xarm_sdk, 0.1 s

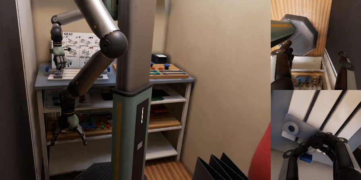R 592 -148 866, 0 -1 -100, -98 22 0, 29, tips 0 -21 144, 23 15 145, 0 25 147, -23 15 145. L 75 251 671, 0 2 -100, 66 75 1, 126, tips 0 76 145, 23 -74 147, 0 -74 147, -23 -74 147. Base. Camera -646 889 1301, 47 -81 -35, -85 -52 6
right.set_servo_cartesian([591.7, -148.3, 866.0, -179.9, -0.8, -102.4])
right.set_gripper_position(194)
right.move_thumb(0.0, -21.3, 144.3)
right.move_index(23.0, 15.3, 145.1)
right.move_middle(0.0, 25.2, 147.1)
right.move_ring(-23.0, 15.2, 145.0)
left.set_servo_cartesian([74.6, 251.2, 670.9, 179.2, -1.0, 138.4])
left.set_gripper_position(850)
left.move_thumb(0.0, 75.7, 144.9)
left.move_index(23.0, -74.1, 146.5)
left.move_middle(0.0, -74.1, 146.5)
left.move_ring(-23.0, -74.0, 146.5)
base.move(0.0, 0.0, 0.0)

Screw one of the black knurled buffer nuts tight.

right.set_servo_cartesian([590.4, -148.2, 865.1, -179.7, -0.5, -130.9])
right.set_gripper_position(96)
right.move_thumb(0.0, -13.4, 141.9)
right.move_index(23.0, 15.0, 145.1)
right.move_middle(0.0, 14.3, 144.8)
right.move_ring(-23.0, 15.0, 145.0)
base.move(-0.2, -0.1, 0.0)
